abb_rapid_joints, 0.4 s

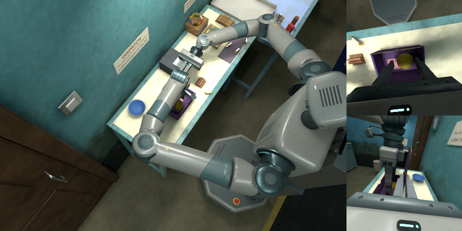R joints 60 46 -76 98 -34 38 -82, 603 -33 986, 3 98 -20, 100 -3 0, 7. L joints 88 21 -97 105 -94 83 -97, 548 31 906, -1 1 -100, 4 100 0, 74. Torso joints 717. Base. Camera 312 482 2083, 17 -30 -94, -84 -54 2
T_ROB_R: MoveAbsJ [60.5,45.6,-75.8,97.8,-34.5,38.0,-82.4], vmax, fine, tool0;
T_ROB_R: g_MoveTo 6.9;
T_ROB_L: MoveAbsJ [87.7,20.6,-97.2,104.8,-93.7,83.1,-97.5], vmax, fine, tool0;
T_ROB_L: g_MoveTo 73.8;
Set_torso [717.1];
Set_base [0.0,0.0,0.0];

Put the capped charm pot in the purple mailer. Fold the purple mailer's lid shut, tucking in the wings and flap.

T_ROB_R: g_MoveTo 7.1;
T_ROB_L: MoveAbsJ [91.7,28.0,-89.5,109.1,-86.1,82.6,-101.1], vmax, fine, tool0;
T_ROB_L: g_MoveTo 38.9;
Set_base [0.1,0.1,0.0];
